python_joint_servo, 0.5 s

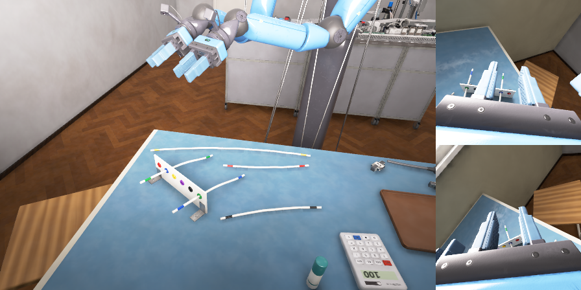R joints 1 9 103 -3 -47 -155, 682 -237 1091, 90 -6 -42, -22 -91 -34, 36. L joints -36 26 78 -40 -50 -137, 692 -98 1090, 91 -6 -42, -6 -100 0, 36. Torso joints 789. Camera 1132 404 1347, -60 -53 -60, -66 75 0
right.servo_j([0.021, 0.154, 1.802, -0.054, -0.822, -2.700])
right.gripper.move(0.036)
left.servo_j([-0.634, 0.452, 1.366, -0.691, -0.881, -2.395])
left.gripper.move(0.036)
torso.move(0.789)

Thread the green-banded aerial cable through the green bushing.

right.servo_j([0.023, 0.154, 1.800, -0.052, -0.817, -2.702])
left.servo_j([-0.634, 0.451, 1.366, -0.691, -0.880, -2.395])
torso.move(0.737)
